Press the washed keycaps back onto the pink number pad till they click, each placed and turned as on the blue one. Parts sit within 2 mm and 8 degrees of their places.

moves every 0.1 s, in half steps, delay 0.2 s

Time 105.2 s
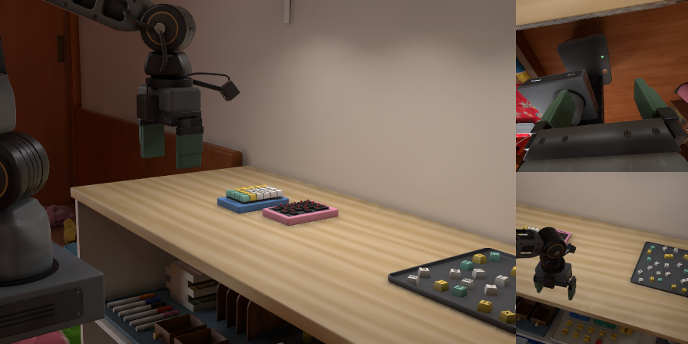C512 R467553508499600500563500422094e386481517

hold
B505500498
B518500492
B534500485
B545499480
B548499479
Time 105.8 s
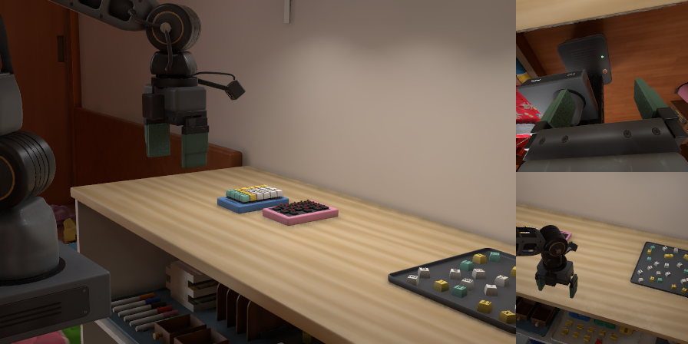C512 R472553511499600500561500421094e392481522

B543499482
B529500489
B513500496
hold
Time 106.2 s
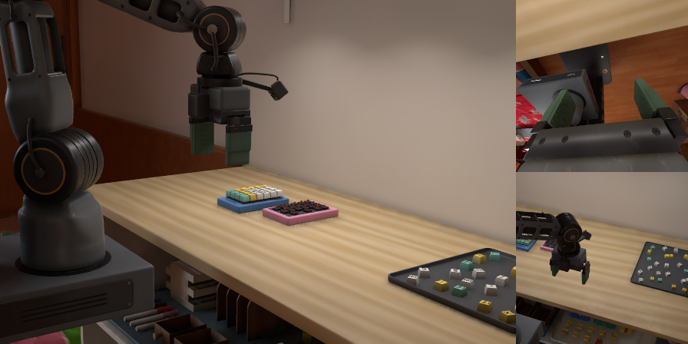C512 R486553517499600500557500418094e404481531

hold
hold
hold
hold
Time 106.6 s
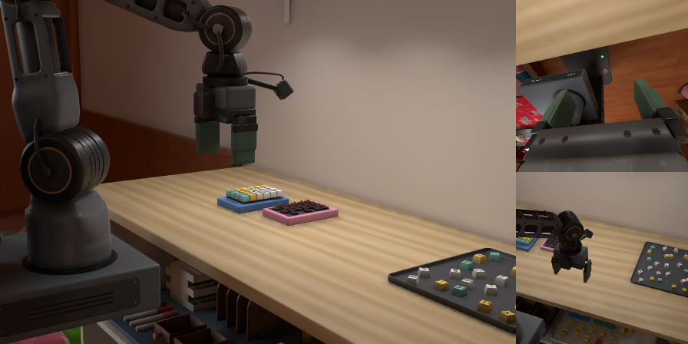C512 R487553517499600500557500418094e407481533

R524510504500500500460
R550524510500500500460
R578538514500500500460
R595546518500500500460
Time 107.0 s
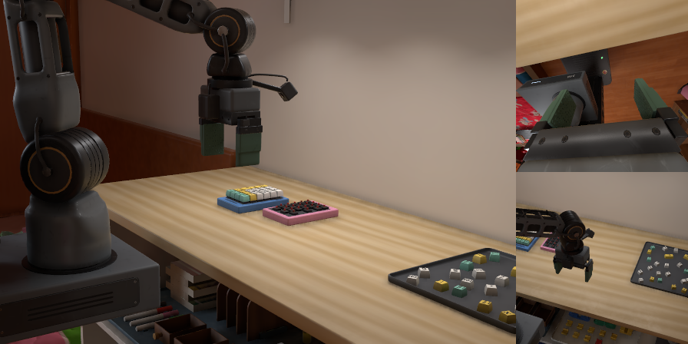C512 R491554518499600500557500418094e409481532

R606550521500500500460
R608552521500500500460
R607552522501498497460
R606552521
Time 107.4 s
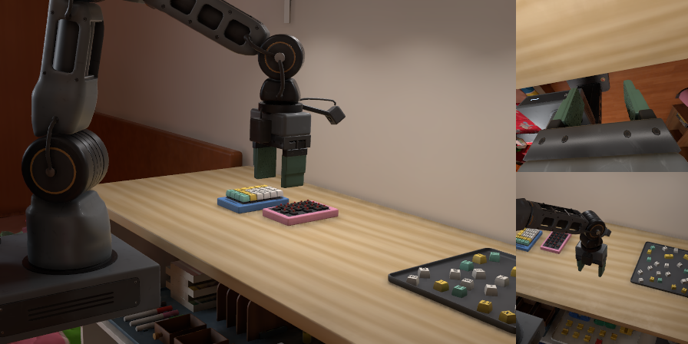C512 R511565522498600500557501418060e431481529

R607550519
R607550519
R607552522
R608552521
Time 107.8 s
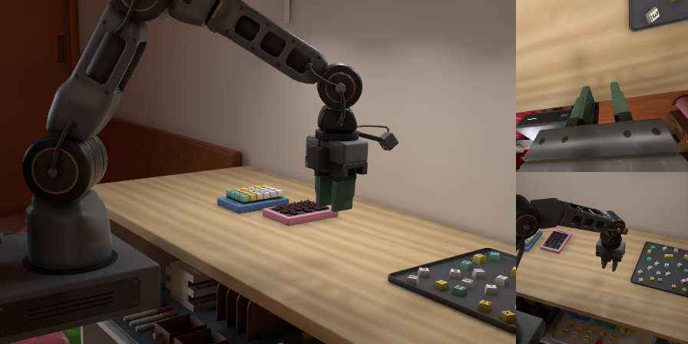C512 R535576526499600500557501418025e456488528

R607546519
R603542520
R596538519
R582534516
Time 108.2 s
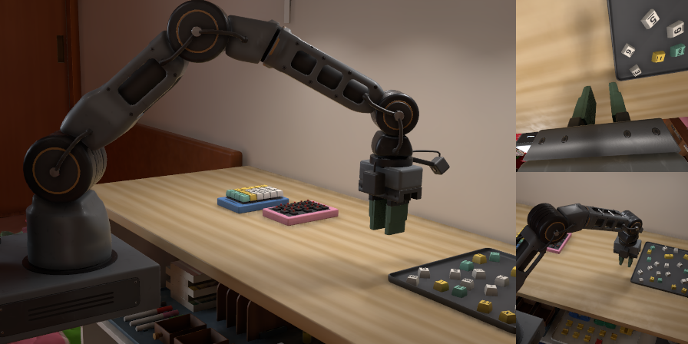C512 R558586530499600500557500418024e477503529

R561532512
R539530507
R520516502
R507504500
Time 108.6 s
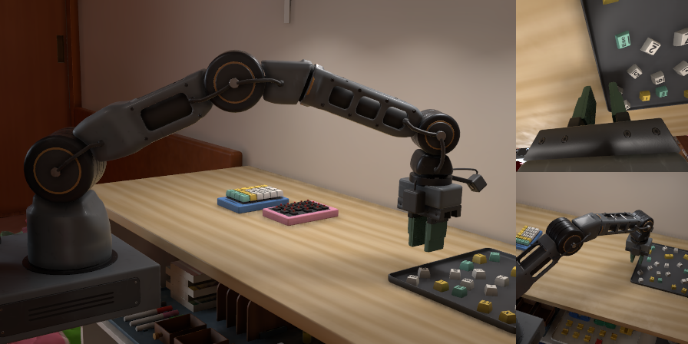C512 R573594533499600500557500418024e491523531

hold
hold
R500518504
R499536510500498500500
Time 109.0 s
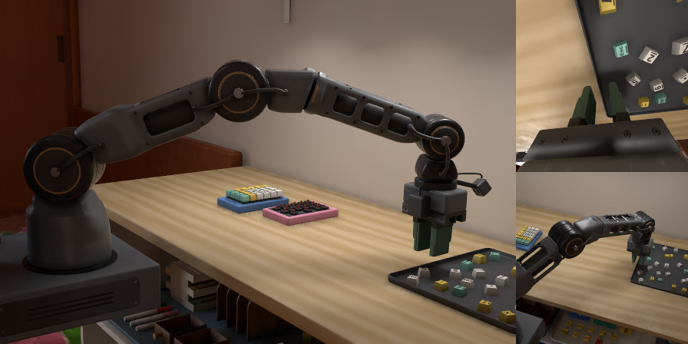C512 R575596533500600500557500418024e493527531

R498536508
R499522503
R500510500
R500504500
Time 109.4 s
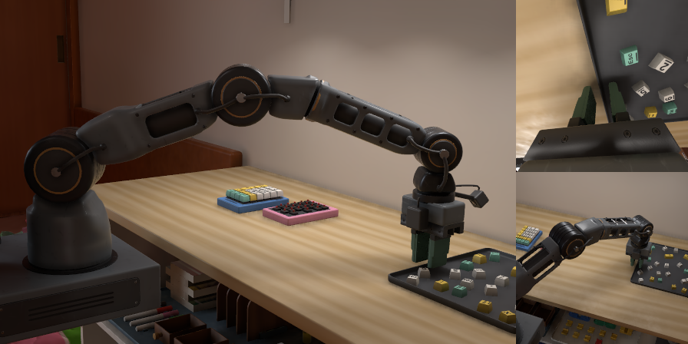C512 R575602535500600500558500419024e493529532

hold
hold
R500500500500500500476
hold
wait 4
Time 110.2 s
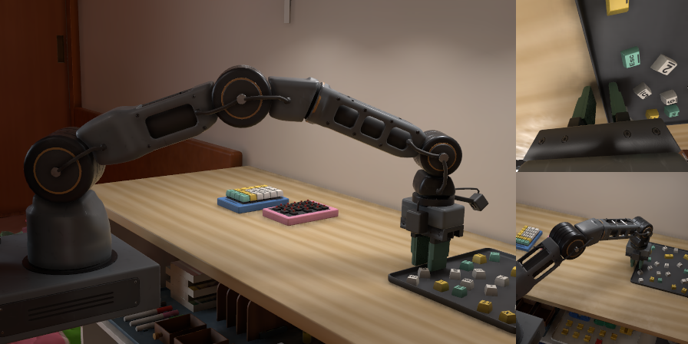C512 R575603535500600500558500419024e494529532

hold
hold
R500498500
R500496500
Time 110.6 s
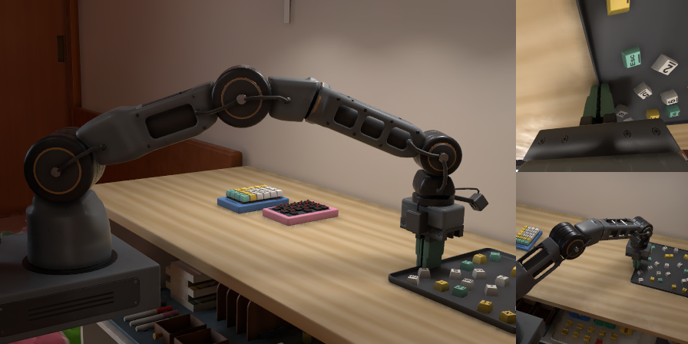C512 R575603535500600500558500419002e494529532

R495494503
R490494506
R481496511
R473500516
R464498522
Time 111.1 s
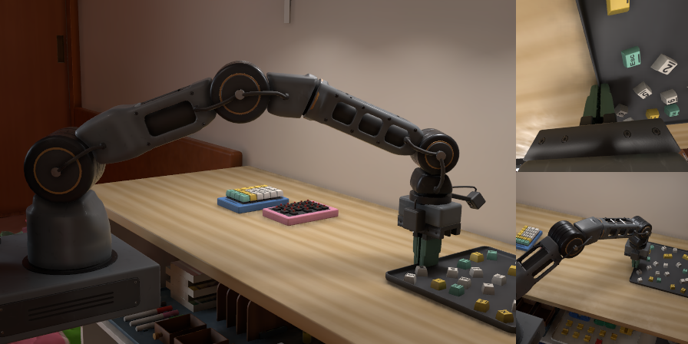C512 R573602536500600500558500419002e493527532

R458498527
R452498529
R450498530
R452498529
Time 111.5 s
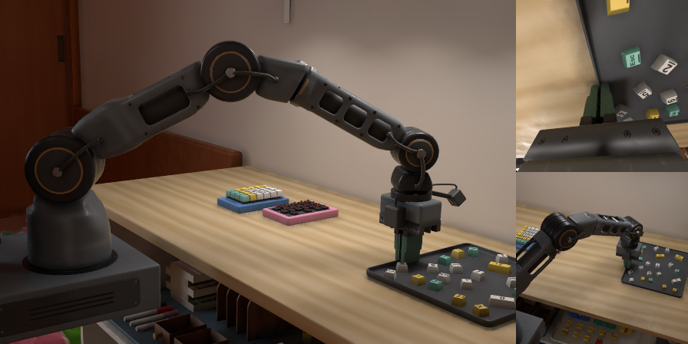C512 R565602541500600500558500419002e489519534

R452498529
R452498529
R453498531
R453500531
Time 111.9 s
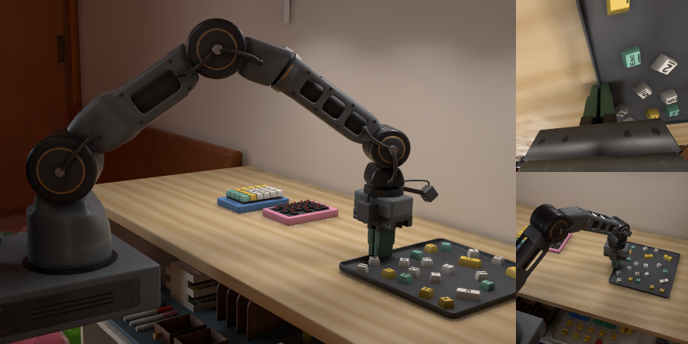C512 R554602547500600500558500419002e482510537

R452498529
R450498530
R452498529501502502500
R452500529
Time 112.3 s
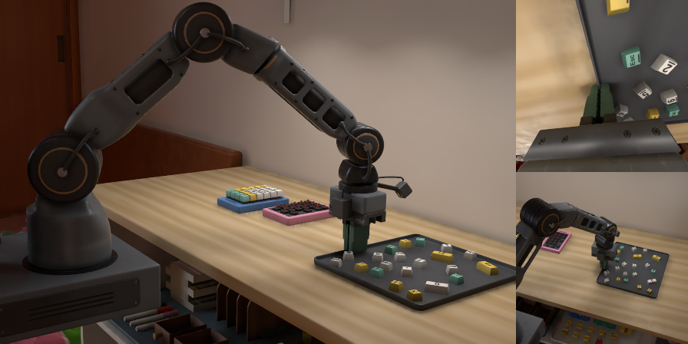C512 R544602554500600500558500419002e476504540

R452500529
R451500532
R450500530
R452498529
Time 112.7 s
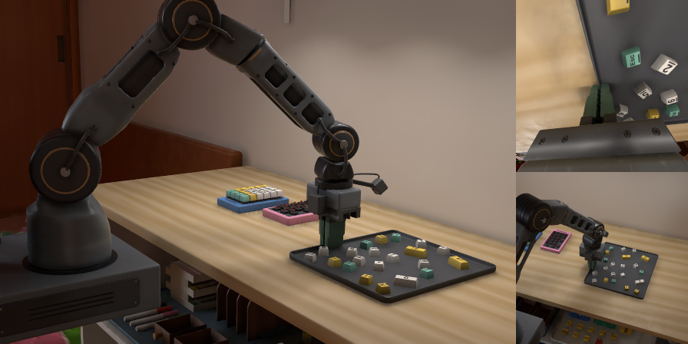C512 R533602560500600500558500418002e471499542

R452498529
R453500531
R451500532
R454498528
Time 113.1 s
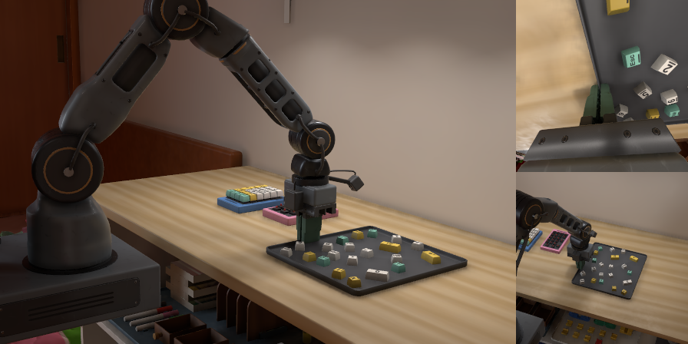C512 R523602567500600500558500418002e465495545

R461498524
R469498519
R479500512
R488500507
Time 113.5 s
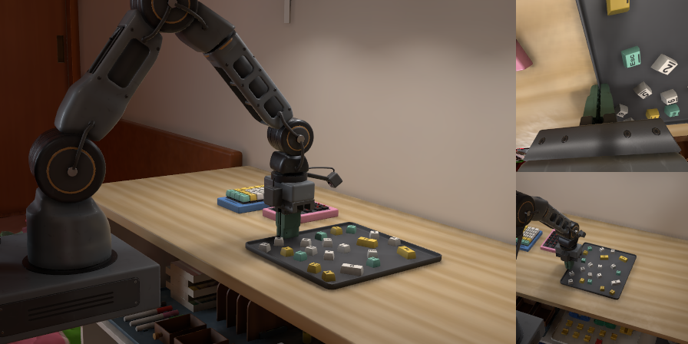C512 R514602573500600500558500418002e460492547

R495502503
hold
R498500501
hold
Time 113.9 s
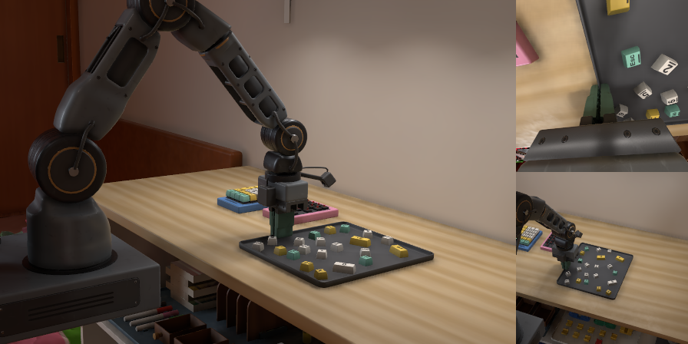C512 R511602574500600500558500418002e458492548

hold
hold
R500500500500500500521
hold
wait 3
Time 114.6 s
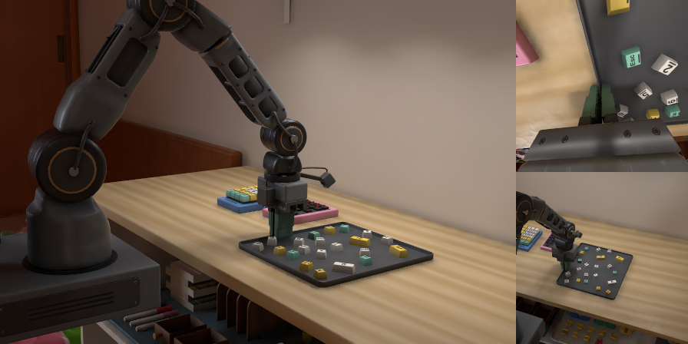C512 R511602574500600500558500418014e458492548

hold
R500486500
R500460500
R499456498
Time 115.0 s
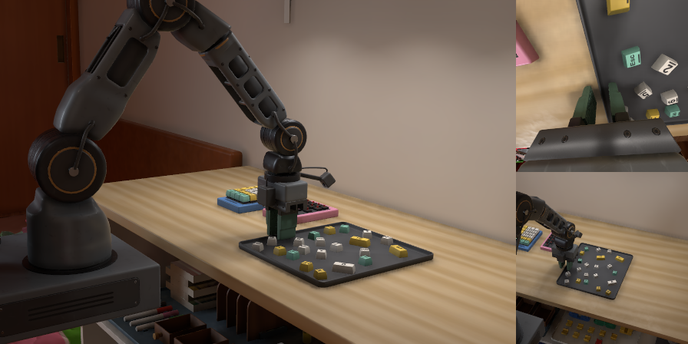C512 R511602574499600500558500418023e458492548

R499476498
hold
hold
hold
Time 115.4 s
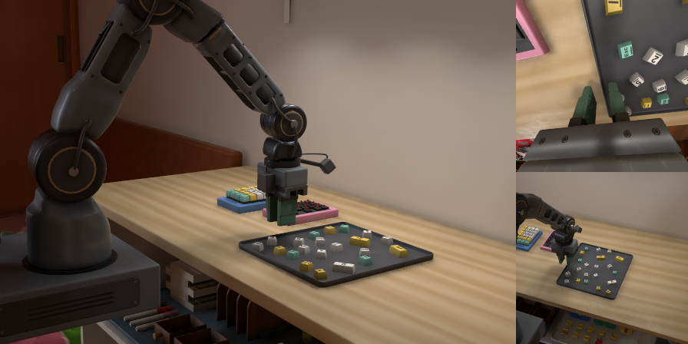C512 R511595574500600500558500418023e454489546

R504486491500520500500
R507470477500542500500
R512466462500568500500
R515474451500586500500
R517484448500594500500
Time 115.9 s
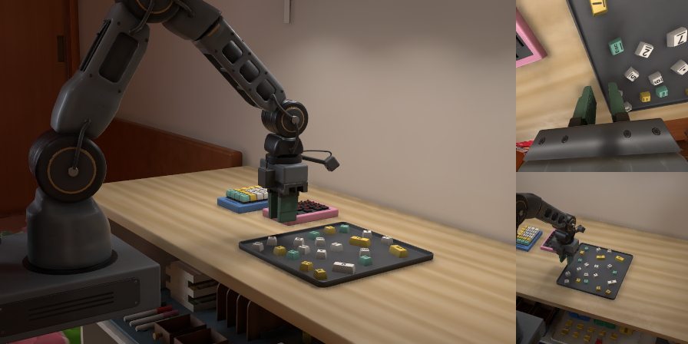C512 R512591571500600500539500408023e452487543

R517494448500596500500
R518500449500596500500
R517502448500596500500
R516500449500594500500
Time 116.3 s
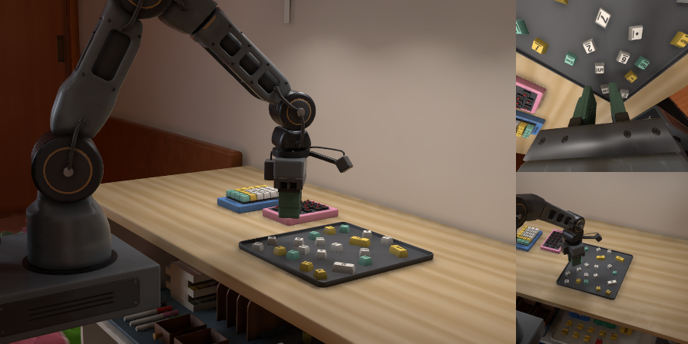C512 R515588561500600500478500402023e451487540

R516500449500594500500
R518500449500596500500
R517500448500596500500
R516500449500594500500
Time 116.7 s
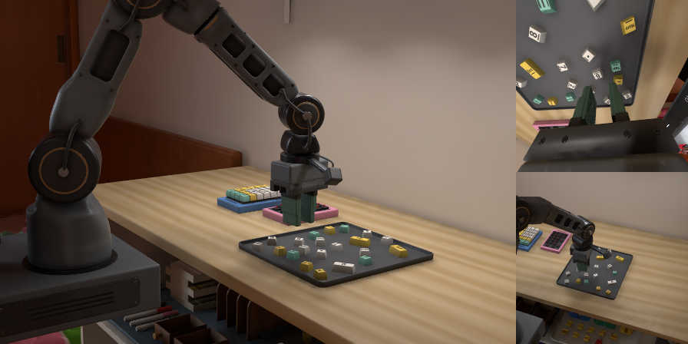C512 R519589550500600500419500441023e453487536

R516500449500596500500
R517500448500598500500
R517500450500594500500
R518500449500594500500
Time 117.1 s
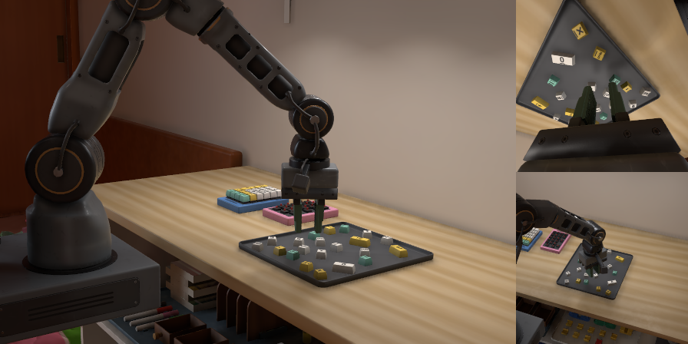C512 R523589538500600500401500511023e455488532

R517504450500594500500
R514518454500586500500
R513530460500574500500
R510534470500554500500
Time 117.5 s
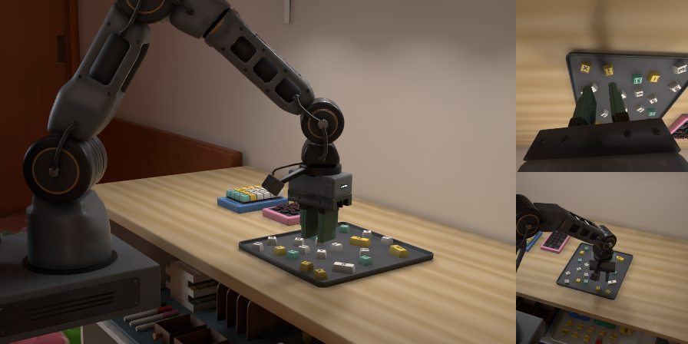C512 R526589527500600500432500573023e458489529

R508530481500534500500
R504518491498518501500
hold
R498500501500500500500
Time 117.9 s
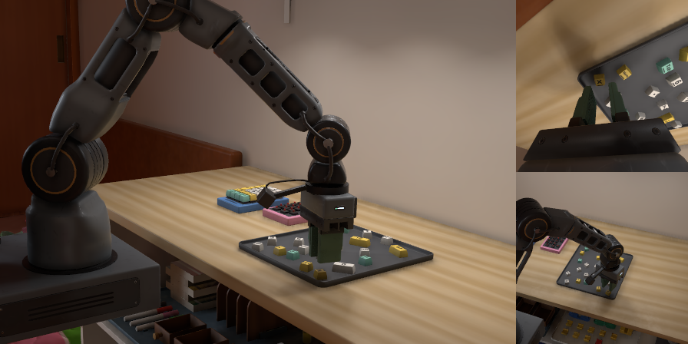C512 R528596520500600501469499595023e463492526

hold
R500502500
R498512501
R499522503
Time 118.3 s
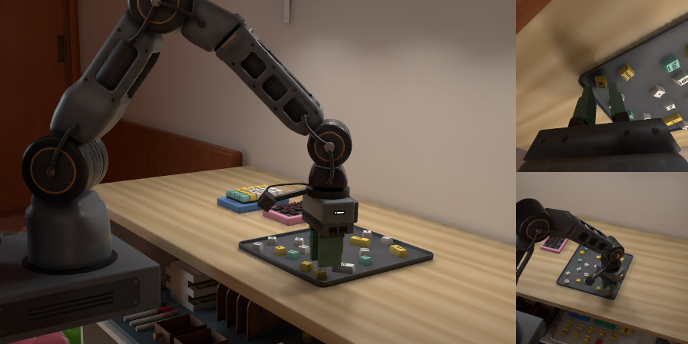C512 R528596520499600500471500596023e463493526

R499524503
R500520500
R500512500
hold
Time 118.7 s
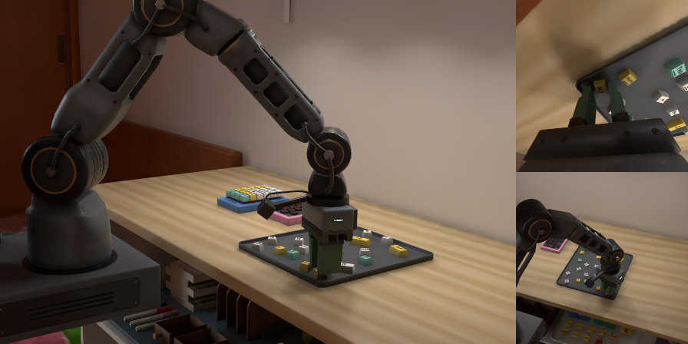C512 R528600520499600500471500596023e465494526

R500500500
hold
R500500500500500500497
hold
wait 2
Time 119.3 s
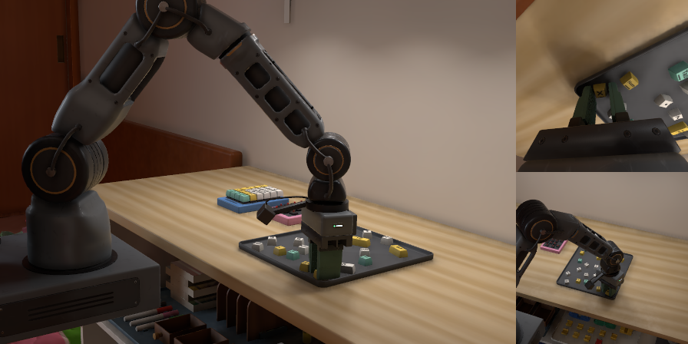C512 R528602520499600500471500596023e466494525

R500500500500500500497
hold
R500500500500500500497
hold
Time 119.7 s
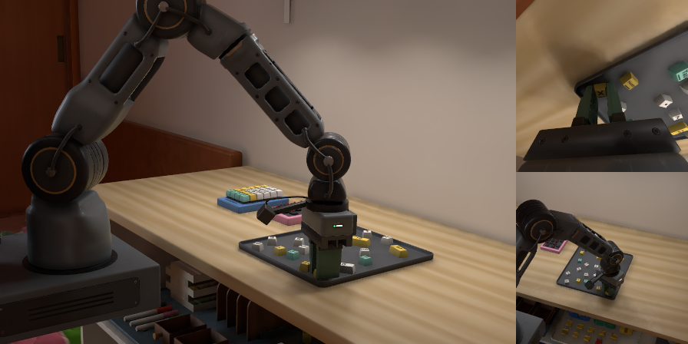C512 R528602520499600500471500596017e466494526

hold
R500500500500500500497
hold
hold
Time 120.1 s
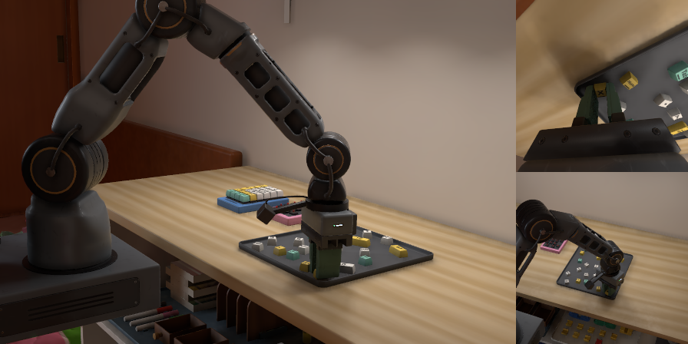C512 R528602520499600500471499596016e466494525

R500478500
R499456503500496500500
R500450519500480500500
R501460541500458500500
R500466566500434500500
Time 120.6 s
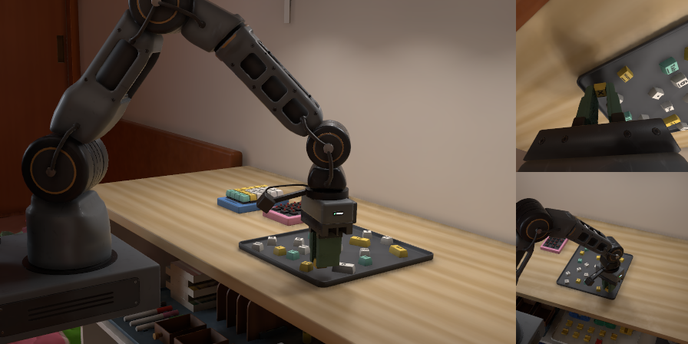C512 R528596521500600500468500595016e463493526

R497470584500416500500
R498482594500406500500
R497496593500404500500
R498502594500402500500
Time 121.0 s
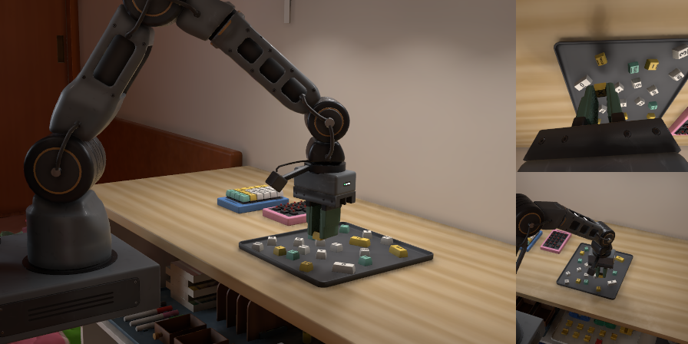C512 R528588536500600500424500565016e459490531

R498500594500404500500
R499500592500406500500
R499500592502406499500
R499500592503406501500
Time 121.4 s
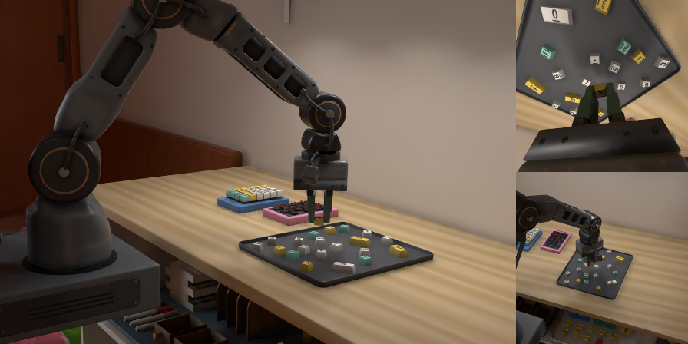C512 R528588557500600499400500498016e460491539

R498500594501404502500
R497500593500404500500
R497500593500404500500
R499500592500406500500
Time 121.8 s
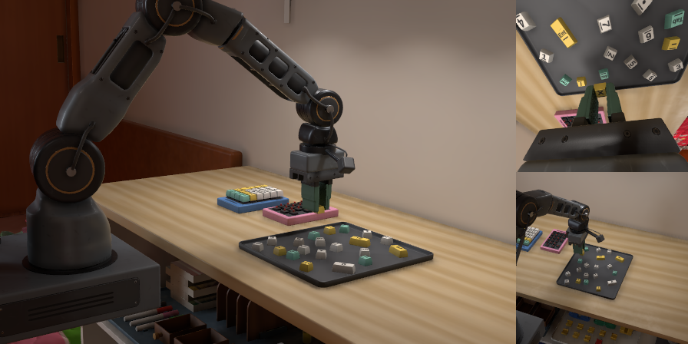C512 R528588580499600500433499426016e462494549

R499500592500404500500
R498500590503404501500
R498500590503408501500
R498504583500416500500
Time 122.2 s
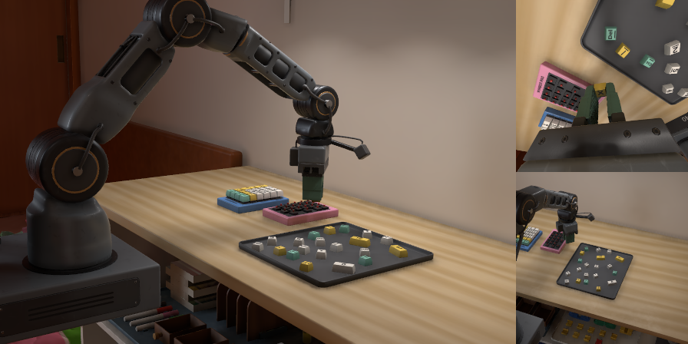C512 R528588597500600499490499400016e464498556

R499508568500428500500
R500516551500444500500
R499524533500466500500
R500516516502484499500
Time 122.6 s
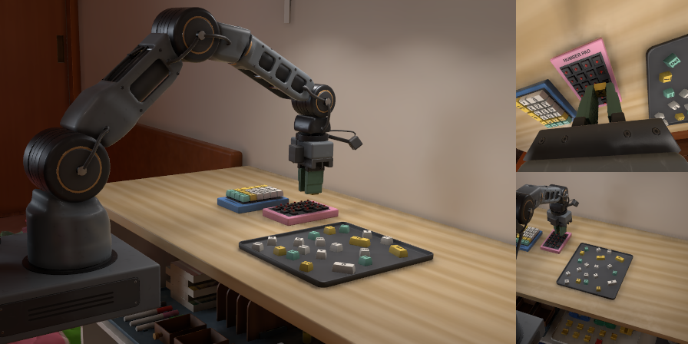C512 R528590614499600499548500413016e467505565

R500506504
hold
R500500500500500500500
R500500500
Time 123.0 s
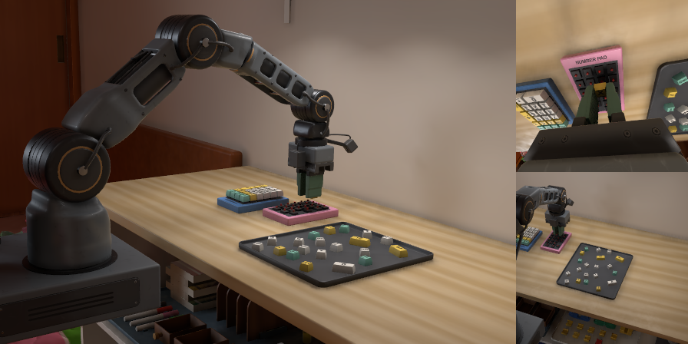C512 R527593617499600500558500419016e468508568

R499508498
R501518497
R501522497
R500520500
R500512500
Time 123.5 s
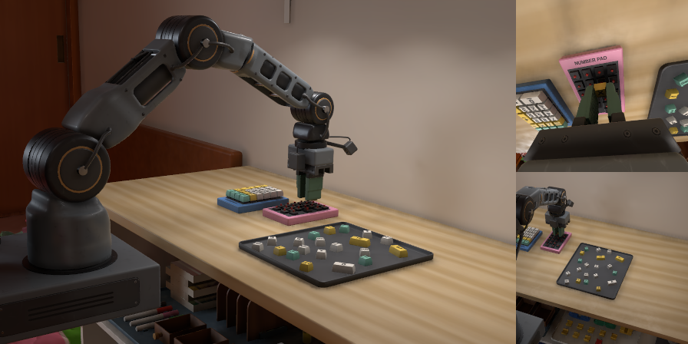C512 R527594617499600500558500419016e468509568

hold
hold
R500508500500500500492
R500514500500500500492
R500518500498500501492
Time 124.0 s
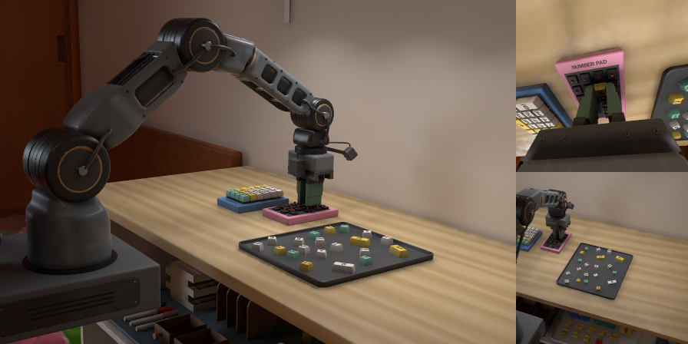C512 R528597617500600500558500419016e469510569

R500524500
hold
R500520500
R500512500
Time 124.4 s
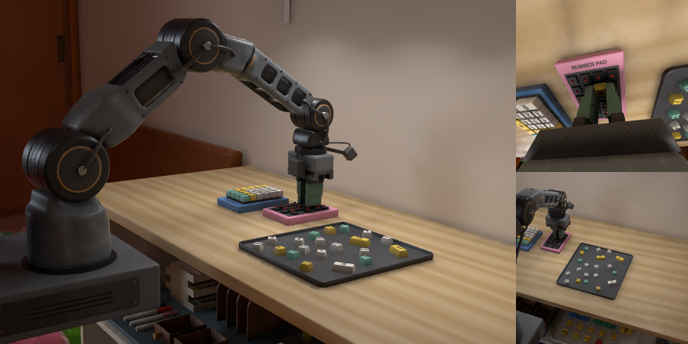C512 R528597617500600500558500419016e469510569

R500504500
R499502498
hold
hold
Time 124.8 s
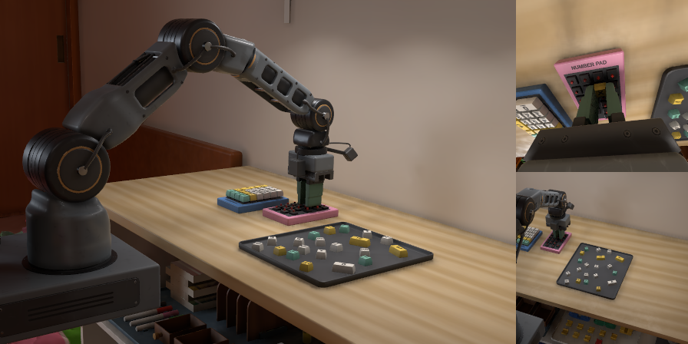C512 R528597617500600499558500419016e469510569

R500502500500500500510
R500502500500500500508
hold
hold
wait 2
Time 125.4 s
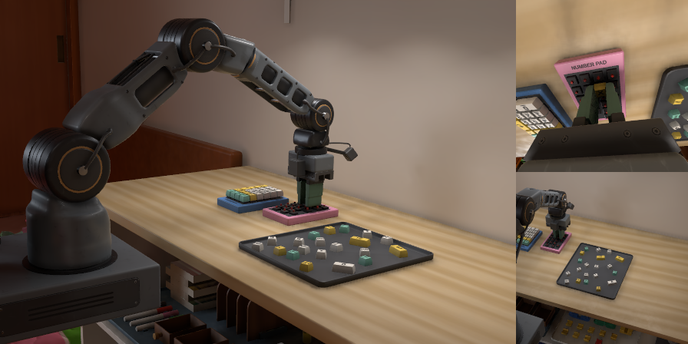C512 R528597617500600499558500419022e469510569

R500488500
R500466500
R499454487
R498460462500496500500
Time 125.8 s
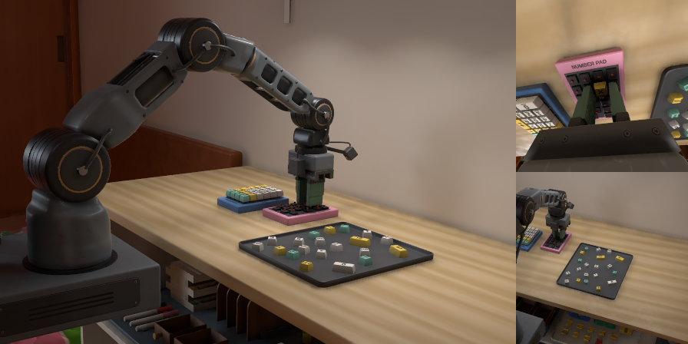C512 R528596617500600499558500419024e469510568

R497476429500492500500
R496490400500490500500
R494498385500488500500
R494500378498486501500
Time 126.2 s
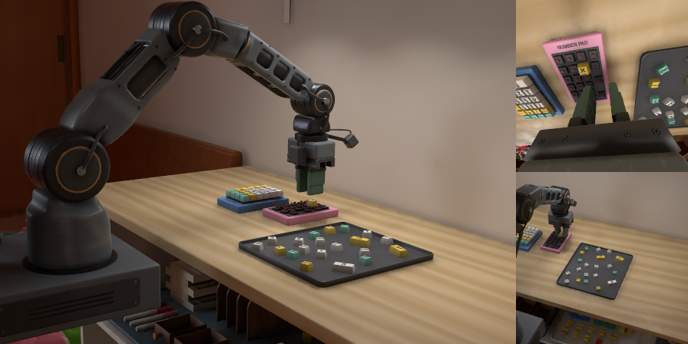C512 R527588606500600500561500421024e466503563

R494500378498486501500
R495502379500488500500
R494500378500488500500
R494500378498488501500
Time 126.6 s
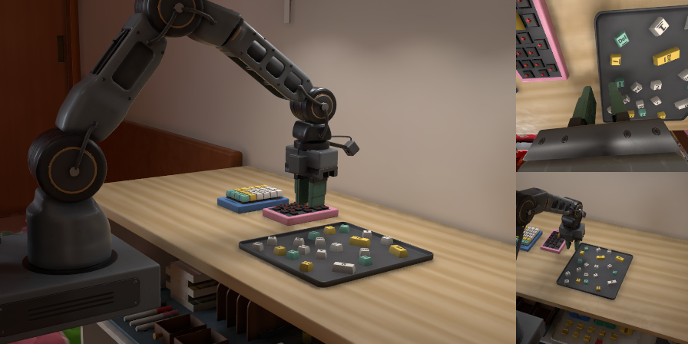C512 R525588580500600500569500427024e461494550

R494502378498486501500
R494502378498486501500
R495512386497488499500
R495526398499490498500
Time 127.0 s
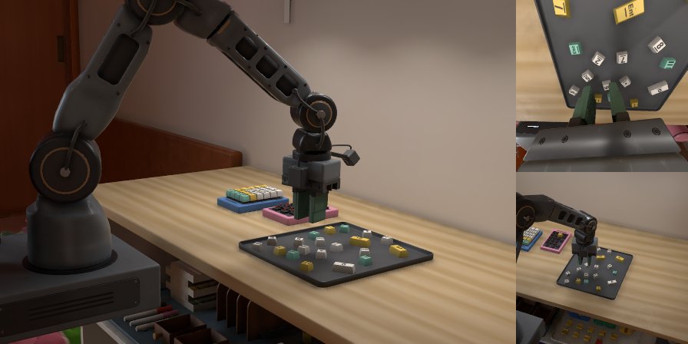C512 R524589553499600500575501434024e457489539

R497534418500492500500
R498534443498494501500
R499526468498496501500
R502510487
